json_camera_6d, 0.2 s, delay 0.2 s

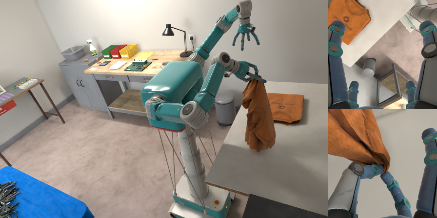R 453 -166 1165, 89 25 37, 39 -84 -38, 0, tips 0 -7 120, 75 0 122, 0 6 118, -75 0 122. L 497 -397 1432, 23 81 54, -50 57 -65, 126, tips 0 73 123, 73 0 123, 0 -73 123, -73 0 123. Base. Camera 2000, -23 -81 -54
{"right": {"position": [0.453, -0.166, 1.165], "rotation": [-0.215, -0.487, 0.846, 0.394, -0.836, -0.382], "gripper": 0.000, "thumb": [0.000, -0.007, 0.120], "index": [0.075, 0.000, 0.122], "middle": [0.000, 0.006, 0.118], "ring": [-0.075, 0.000, 0.122]}, "left": {"position": [0.497, -0.397, 1.432], "rotation": [0.837, 0.117, -0.534, -0.497, 0.571, -0.654], "gripper": 0.126, "thumb": [0.000, 0.073, 0.123], "index": [0.073, 0.000, 0.123], "middle": [0.000, -0.073, 0.123], "ring": [-0.073, 0.000, 0.123]}, "base": [0.000, 0.000, 0.000]}

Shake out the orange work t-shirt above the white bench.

{"right": {"position": [0.440, -0.219, 1.115], "rotation": [-0.199, -0.493, 0.847, 0.298, -0.854, -0.427], "gripper": 0.000, "thumb": [0.000, 0.015, 0.102], "index": [0.075, 0.000, 0.122], "middle": [0.000, -0.023, 0.092], "ring": [-0.076, 0.000, 0.122]}, "left": {"position": [0.497, -0.397, 1.433], "rotation": [0.837, 0.116, -0.535, -0.497, 0.571, -0.654], "gripper": 0.126, "thumb": [0.000, 0.073, 0.123], "index": [0.073, 0.000, 0.123], "middle": [0.000, -0.073, 0.123], "ring": [-0.073, 0.000, 0.123]}, "base": [0.000, 0.000, 0.000]}
